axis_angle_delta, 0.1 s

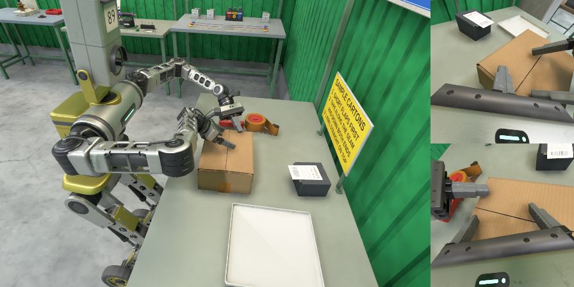R 451 125 133, 69 36 -63, 47 -88 1, 108. L 501 193 131, 50 -72 -47, -82 -57 0, 0. Base. Camera 495 -676 753, -9 77 -63, 99 13 2

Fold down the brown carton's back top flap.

right position: -0.1 0.0 -0.9; rotation: 0.43 -0.45 -0.79 1.8
left position: 0.1 0.1 -0.4; rotation: 0.71 0.70 -0.08 0.4
base: 0.0 0.0 0.0
